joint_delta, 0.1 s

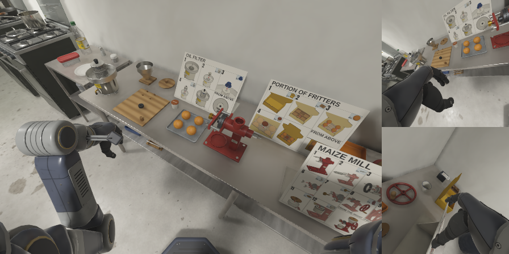R joints 88 99 -102 70 60 -88 100, 315 -715 1141, -4 -9 -100, -43 -90 10, 96, tips 15 -12 123, 23 106 124, 6 106 125, -10 40 67, -21 39 60. L joints 27 23 -14 131 14 -115 -2, 402 249 1118, 0 0 -100, -100 0 0, 38, tips 15 -20 124, 23 -73 126, 7 -74 125, -10 -40 66, -22 -39 60. Torso joints 715. Base. Head 0 50. Camera 109 0 1572, 64 0 -77, 0 -100 0

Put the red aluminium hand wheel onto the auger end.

R499500500499500500500500t500500500i500500500m500500500r500500500l500500500 L499500499500499500500500t500500500m500500500r500500499l500500500 B459452536
